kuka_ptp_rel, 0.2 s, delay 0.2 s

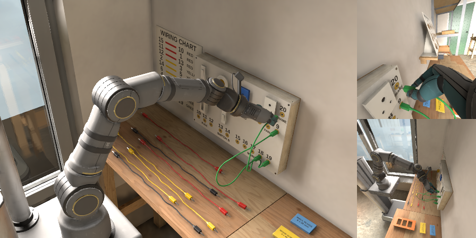R joints 9 21 7 92 107 -38 -26, 637 -131 334, 79 0 -62, 0 -100 0, 3, tips 14 27 105, 13 46 106, 6 38 53. Torso joints 574. Base. Camera -183 -690 993, 52 64 -57, 77 -63 0

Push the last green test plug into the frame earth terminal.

PTP_REL {A1 0.03, A2 0.71, A3 0.03, A4 -0.89, A5 0.13, A6 -0.07, A7 -0.28}
GRIP(0.0)
